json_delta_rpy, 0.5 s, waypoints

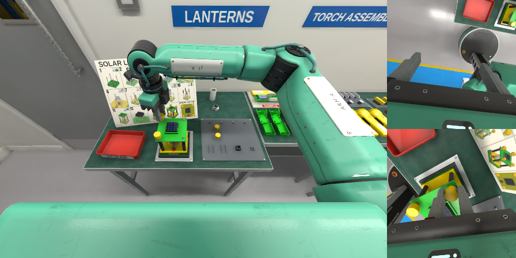R 477 129 153, 0 0 -100, 95 -30 0, 23. L 307 467 565, 0 0 -100, 0 -100 0, 110. Base. Head 0 52. Camera 129 2 514, 62 0 -79, 0 -100 0

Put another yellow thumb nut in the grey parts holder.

{"right": {"position": {"x": 0.0, "y": -0.2, "z": 8.1}, "rotation": {"roll": 0.2, "pitch": 0.1, "yaw": 1.3}, "grip": 0.00}, "left": {"rotation": {"roll": 0.1, "pitch": -0.1, "yaw": 0.0}}, "base": {"forward": 0.0, "left": 0.1, "turn_left": 0.0}}
